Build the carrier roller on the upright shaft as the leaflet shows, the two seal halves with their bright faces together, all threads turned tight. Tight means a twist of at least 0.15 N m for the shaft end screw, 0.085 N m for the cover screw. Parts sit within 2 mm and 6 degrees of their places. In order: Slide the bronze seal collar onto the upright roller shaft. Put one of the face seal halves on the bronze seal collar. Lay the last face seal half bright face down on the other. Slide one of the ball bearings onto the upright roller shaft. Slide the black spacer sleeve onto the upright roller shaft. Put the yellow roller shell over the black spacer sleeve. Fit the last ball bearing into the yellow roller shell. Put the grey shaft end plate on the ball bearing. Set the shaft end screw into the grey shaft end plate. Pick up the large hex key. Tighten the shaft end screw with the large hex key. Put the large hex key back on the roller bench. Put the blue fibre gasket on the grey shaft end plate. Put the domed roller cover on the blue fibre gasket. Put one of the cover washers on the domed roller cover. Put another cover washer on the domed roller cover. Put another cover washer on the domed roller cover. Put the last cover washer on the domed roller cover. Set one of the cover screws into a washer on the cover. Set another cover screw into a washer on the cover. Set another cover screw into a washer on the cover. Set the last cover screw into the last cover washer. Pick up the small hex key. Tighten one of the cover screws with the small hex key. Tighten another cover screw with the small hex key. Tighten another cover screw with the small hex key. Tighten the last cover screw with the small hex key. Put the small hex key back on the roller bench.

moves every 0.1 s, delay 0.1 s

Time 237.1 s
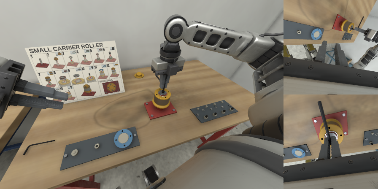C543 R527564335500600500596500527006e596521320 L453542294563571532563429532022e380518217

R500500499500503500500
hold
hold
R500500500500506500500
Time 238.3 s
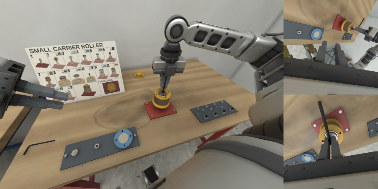C543 R528564336500600500600500504006e597521320 L453542294563571532563429532022e380518217

hold
R500500499500506501500
R500500499500511501500
R500500499500508500500
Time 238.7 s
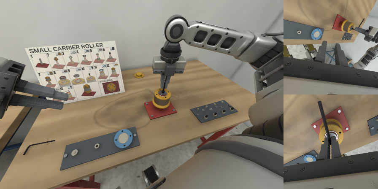C544 R528564335500600501600500496006e597521319 L453542294563571532563429532022e380518217

R500500499499503500500
hold
hold
R500500499500506500500
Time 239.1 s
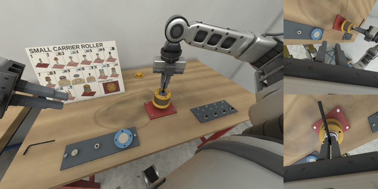C544 R528564335500600500600500493006e597521320 L453542294563571532563429532022e380518217

R500500499500511500500
R500500499500508500500
hold
hold
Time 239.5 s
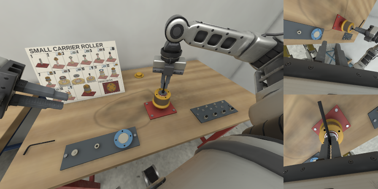C544 R528564335500600501599500483006e597521320 L453542294563571532563429532022e380518217

R500500499499506501500
R500500499499511501500
R500500499500508500500
R500499499500503500500
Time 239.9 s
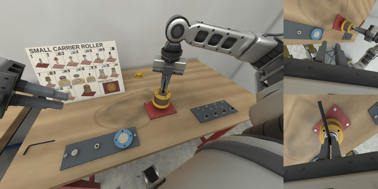C544 R528564335500600500596500473006e597522319 L453542294563571532563429532022e380518217

hold
hold
R500500499500506500500
R500500499500511500500
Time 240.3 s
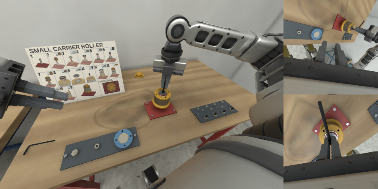C544 R528564335500600501595500470006e597522319 L453542294563571532563429532022e380518217

R500500499499508500500
hold
hold
hold
R500499499500506500500
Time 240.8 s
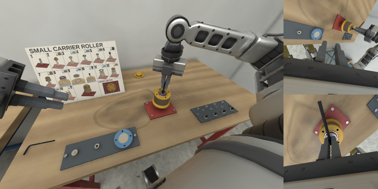C544 R528564335500600500593500463006e597522319 L453542294563571532563429532022e380518217

R500499499500511500500
R500500499500508500500
hold
hold
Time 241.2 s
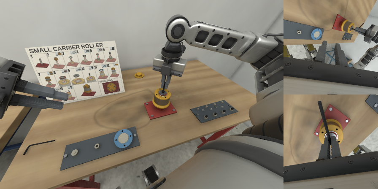C543 R529564335501600501589500454006e597522319 L453542294563571532563429532022e380518217

R500500499500506501500
R500500499500511501500
R500500499499508500500
R499500500499503500500
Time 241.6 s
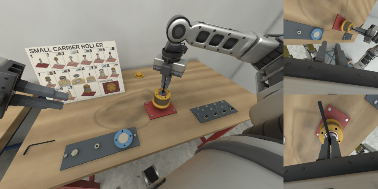C543 R529564335500600501584500445006e598522319 L453542294563571532563429532022e380518217

hold
hold
R500499499500506500500
R500499499500511500500
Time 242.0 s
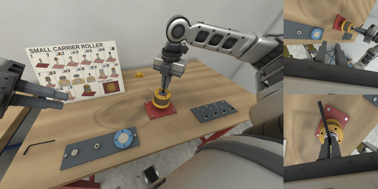C543 R529564335500600500583500444006e598522319 L453542294563571532563429532022e380518217

R500499499500508501500
R500500500500503501500
hold
hold
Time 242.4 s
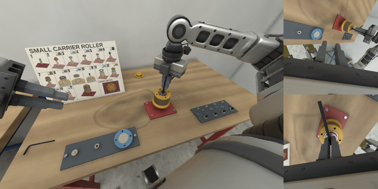C543 R529564335500600500577500436006e598522319 L453542294563571532563429532022e380518217

R500499499500506500500
R500499499500511500500
R500499499500508500500
hold
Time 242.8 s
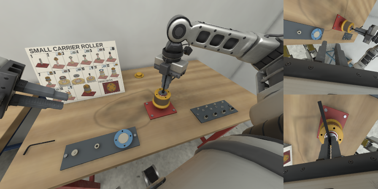C544 R529564335500600500570500429006e598522319 L453542294563571532563429532022e380518217

hold
R500500500500506500500
R500500499500511500500
R500500499500508500500
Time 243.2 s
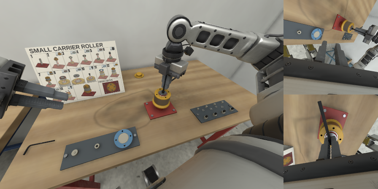C543 R529564335500600500566500425006e598522319 L453542294563571532563429532022e380518217

hold
hold
R500500500500506501500
R500500499500511501500
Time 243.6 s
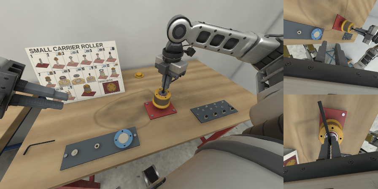C543 R529564335500600501561500421006e598522318 L453542294563571532563429532022e380518217

R500500499500509500500
hold
R499500500
hold
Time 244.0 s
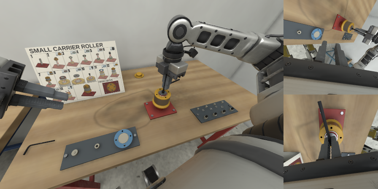C543 R529564335500600501553500415006e598522319 L453542294563571532563429532022e380518217

hold
R500500500500505501500e501495498
R500500499500510501500
R500499500500508500500
R499499500
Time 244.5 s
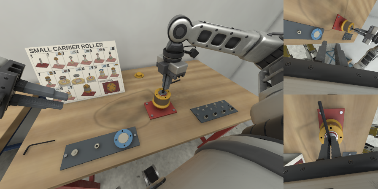C543 R530564334500600501545501411006e599521318 L453542294563571532563429532022e380518217

R499499500500501500500
hold
hold
R500499500500506501500
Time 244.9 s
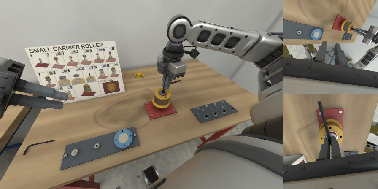C543 R530563334501600500544500410006e598520318 L453542294563571532563429532022e380518217

R500499499500510501500
R500499500500508500500
R499499500
hold
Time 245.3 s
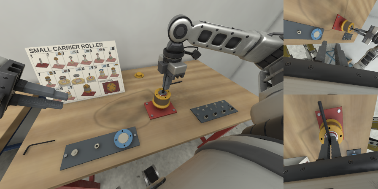C543 R530563334500600500535500406006e599521318 L453542294563571532563429532022e380518217

hold
R500499500500506501500
R500499499500511501500
R500499500500508500500
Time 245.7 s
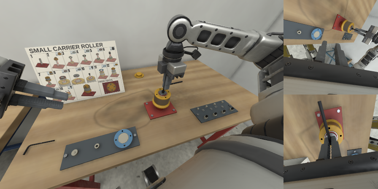C543 R530563334500600500529500404006e599521318 L453542294563571532563429532022e380518217

R499499500
hold
hold
R500500500501506501500
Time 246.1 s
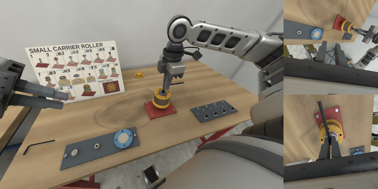C543 R530563334501600500525499403006e598521318 L453542294563571532563429532022e380518217

R500500499501511501500
R500500500500508500500
R499500500
hold
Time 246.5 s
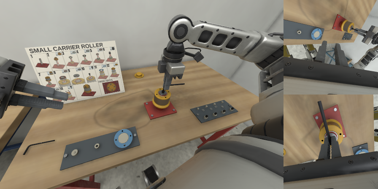C543 R530563334500600500514500401006e599521318 L453542294563571532563429532022e380518217

hold
R499499500500497501490
R499499501500495501500
R500500500500496500500
